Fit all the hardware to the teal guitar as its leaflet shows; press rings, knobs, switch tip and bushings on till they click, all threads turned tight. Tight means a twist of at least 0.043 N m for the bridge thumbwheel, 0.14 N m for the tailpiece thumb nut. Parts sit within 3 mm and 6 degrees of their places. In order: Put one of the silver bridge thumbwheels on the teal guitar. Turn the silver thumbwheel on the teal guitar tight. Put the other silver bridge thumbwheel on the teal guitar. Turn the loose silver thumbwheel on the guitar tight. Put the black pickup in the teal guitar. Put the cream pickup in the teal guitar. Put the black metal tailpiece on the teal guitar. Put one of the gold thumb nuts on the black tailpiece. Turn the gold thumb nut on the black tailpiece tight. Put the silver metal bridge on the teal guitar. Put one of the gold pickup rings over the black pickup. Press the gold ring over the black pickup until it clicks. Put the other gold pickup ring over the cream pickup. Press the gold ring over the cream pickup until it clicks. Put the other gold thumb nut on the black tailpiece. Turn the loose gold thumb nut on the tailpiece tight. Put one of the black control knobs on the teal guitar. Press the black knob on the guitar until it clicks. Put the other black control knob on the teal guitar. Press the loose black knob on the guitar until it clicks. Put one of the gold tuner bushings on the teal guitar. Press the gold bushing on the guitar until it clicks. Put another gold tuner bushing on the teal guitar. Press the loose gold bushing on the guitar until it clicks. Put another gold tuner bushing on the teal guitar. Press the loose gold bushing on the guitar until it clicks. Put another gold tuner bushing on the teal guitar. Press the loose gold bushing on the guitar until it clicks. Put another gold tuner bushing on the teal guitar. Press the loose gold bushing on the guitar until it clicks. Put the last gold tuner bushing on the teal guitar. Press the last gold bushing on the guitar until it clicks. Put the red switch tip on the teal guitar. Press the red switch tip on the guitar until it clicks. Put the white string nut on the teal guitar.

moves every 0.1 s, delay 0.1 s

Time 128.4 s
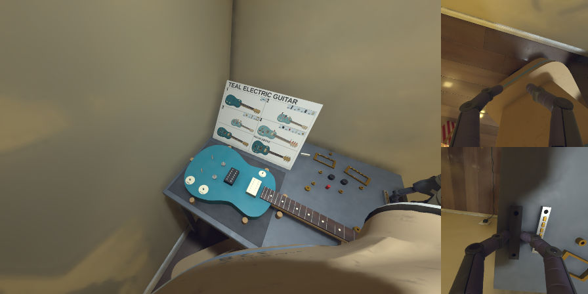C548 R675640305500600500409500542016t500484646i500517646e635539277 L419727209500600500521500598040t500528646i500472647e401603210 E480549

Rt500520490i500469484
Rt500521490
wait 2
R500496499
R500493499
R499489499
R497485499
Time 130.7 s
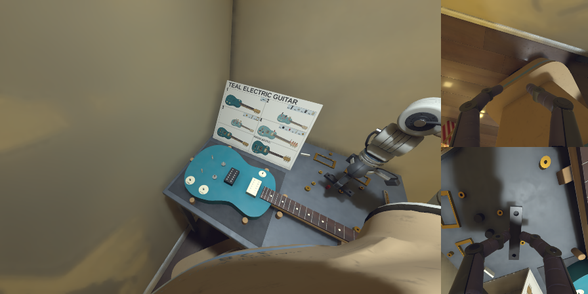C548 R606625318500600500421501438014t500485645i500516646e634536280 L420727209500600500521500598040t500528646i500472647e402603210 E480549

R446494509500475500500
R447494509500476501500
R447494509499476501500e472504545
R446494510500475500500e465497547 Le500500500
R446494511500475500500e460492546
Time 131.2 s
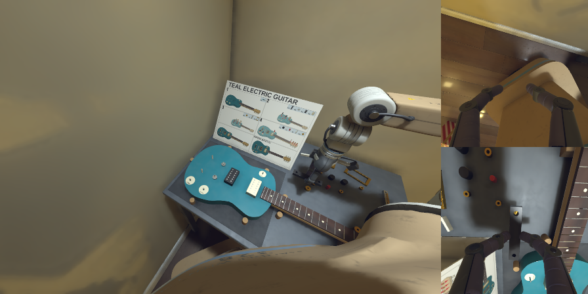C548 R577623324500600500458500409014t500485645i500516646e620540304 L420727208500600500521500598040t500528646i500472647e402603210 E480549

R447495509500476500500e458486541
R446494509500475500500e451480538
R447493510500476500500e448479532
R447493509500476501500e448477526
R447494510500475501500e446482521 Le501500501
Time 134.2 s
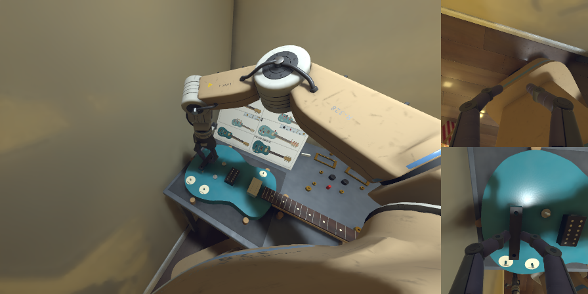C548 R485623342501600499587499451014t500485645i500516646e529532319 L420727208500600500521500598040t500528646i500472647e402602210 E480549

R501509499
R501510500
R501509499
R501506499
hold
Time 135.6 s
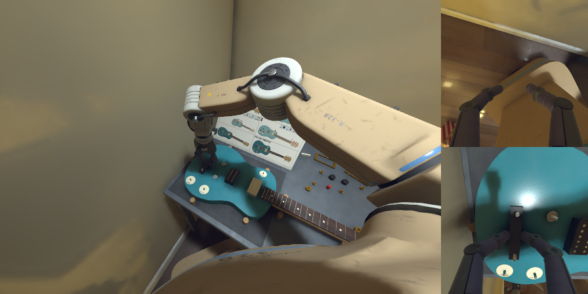C548 R485629342501600499587499451019t500483645i500519646e528535319 L420727208500600500521500598040t500528646i500472647e402602210 E480549

hold
Rt500497500i500502500
hold
R502498499t500498500
R502495499
R502490500
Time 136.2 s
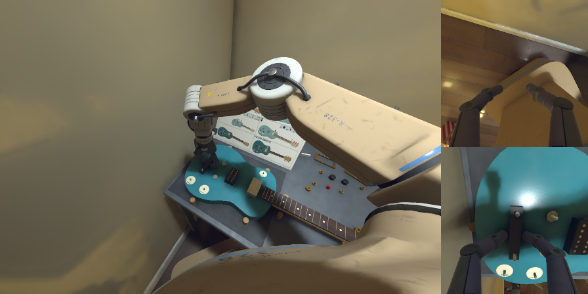C548 R485629342501600499587499451026t500479645i500521646e528535319 L420727208500600500521500598040t500528646i500472647e402602210 E480549

R501485499
R506482498t500497500i500502500
R515481496500502500500
R529484494500504500500i500502500
R542489490500506500500t500499501
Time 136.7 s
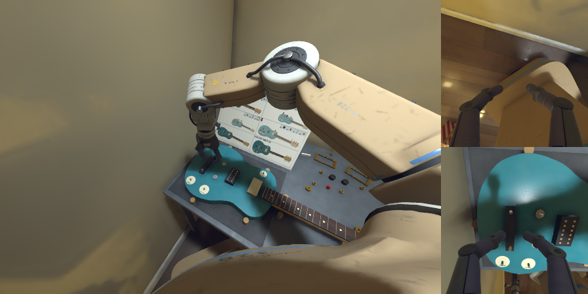C548 R492621341501600500586499448031t500476645i500523646e537528323 L421727208500600500521500598040t500528646i500472647e402602210 E480549

R550494488500507500500i500501500
R553498487500507500500
R553500487499507500500
R553501488499507500500
R552502488499508500500
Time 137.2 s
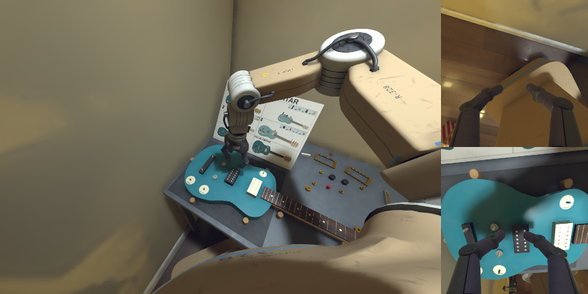C548 R518620335500600500578500438032t500476646i500524646e566526328 L420726208500600500521500598040t500528646i500472647e402603210 E480549

R554502487499508500500
R552501487500507499500
R553501487500507499500
R551501488500507500500e548501483
R552502488499507500500e547501479 Le503499500
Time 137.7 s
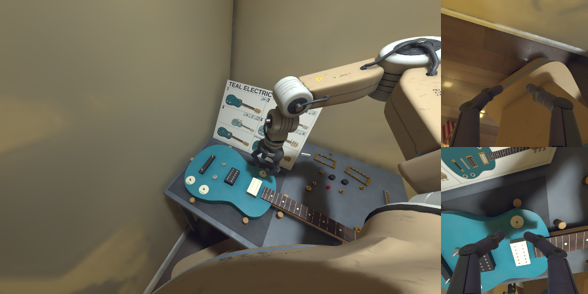C548 R547621329500600500569501427032t500476646i500524646e594528323 L420726208500600500521500598040t500528646i500472647e401602210 E480549

R551502488499508499500
R552501488500508499500
R553502487500507499500
R552503487500507500500
R549504488500507500500
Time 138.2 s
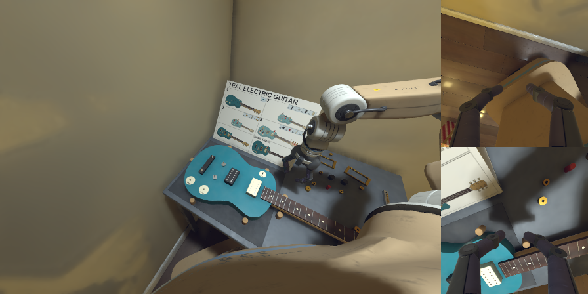C548 R574624323500600500558500418032t500476646i500524646e619533305 L420727208500600500521500598040t500528646i500472647e402603210 E480549

R544507489500507499500
R535510491500505499500
R523514494500503499500
R513512496500502499500
hold
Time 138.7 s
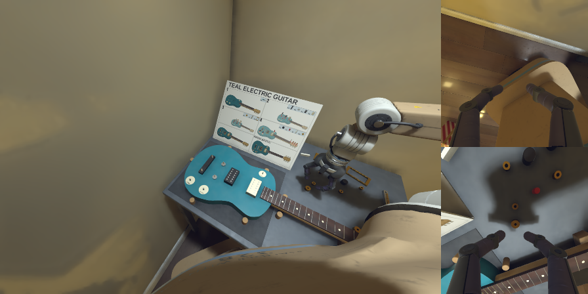C548 R591630319500600499551500414032t500476646i500524646e629538291 L420727208500600500521500598040t500528646i500472647e402603210 E480549

hold
R499498499501500500500
hold
hold
R499508500
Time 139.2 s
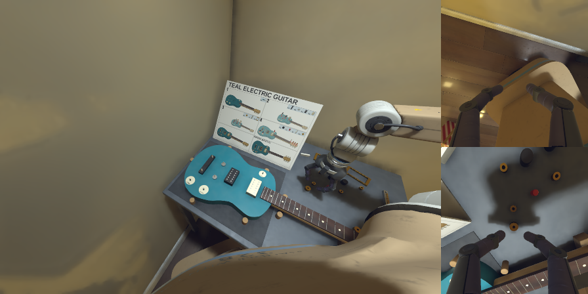C548 R591630319500600500551500414032t500476646i500524646e629539291 L420727208500600500521500598040t500528646i500472647e402603210 E480549

R499518500
R499520500
R499517499
R499512499
R500507499
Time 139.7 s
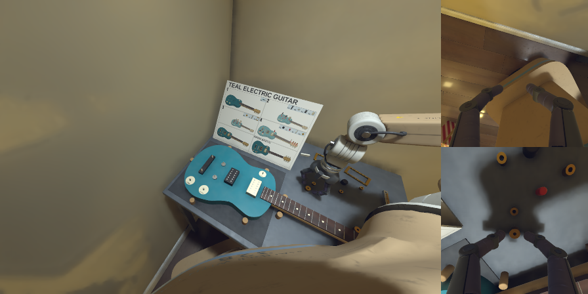C548 R591640320500600500551500414032t500476646i500524646e627540295 L420727208500600500521500598040t500528646i500472647e402603210 E480549

hold
hold
hold
Rt500506500i500495500
hold
Rt500506500
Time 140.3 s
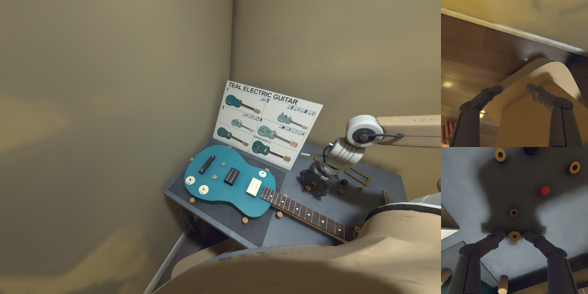C548 R591641320500600500551500414028t500478646i500522646e627540295 L420727208500600500521500598040t500528646i500472647e402603210 E480549

Rt500506500i500495500
Rt500506500i500495500
Rt500506500i500495500
Rt500503499i500497499
Rt500507497i500490496
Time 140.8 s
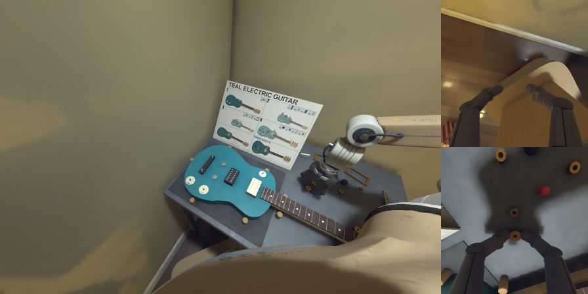C548 R591640320500600500551500414017t500485647i500518647e627540295 L420727208500600500521500598040t500528646i500472647e402603210 E480549

Rt500511494i500482492
Rt500513494i500480492
Rt500513494i500480492
hold
hold
R499496499
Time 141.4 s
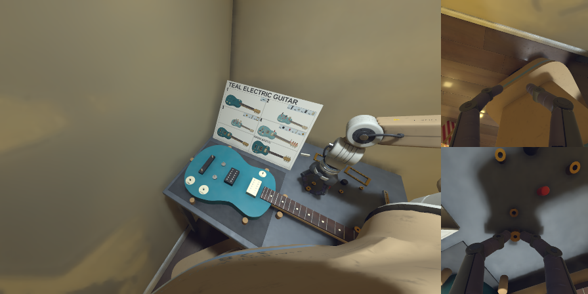C548 R591641320500600500551500414014t500486646i500516646e627540295 L420727208500600500521500598040t500528646i500472647e402603210 E480549

R499493499
R500489499
R499486500
R492482502500497500500
R482478506500493500500
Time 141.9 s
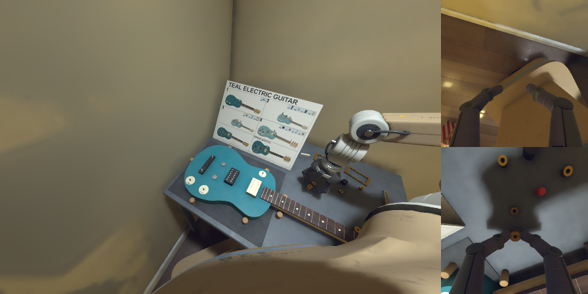C548 R589635320500600500552501415014t500486646i500516646e627539294 L420727208500600500521500598040t500528646i500472647e402603210 E480549

R469479511500486499500
R459483515500482499500
R453487517500479499500e464494541
R451489517500478500500e460496538
R451491516500477500500e459493535
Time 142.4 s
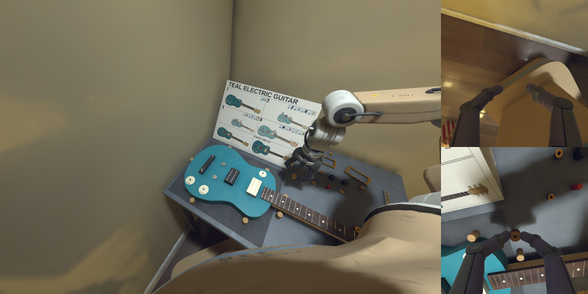C548 R568626328501600501577500437014t500486646i500516646e612534312 L420727208500600500521500598040t500528646i500472647e402603210 E480549

R452491515500476501500
R451492515500474501500
R451492515500474501500
R450492514500474501500
R451492513500473501500
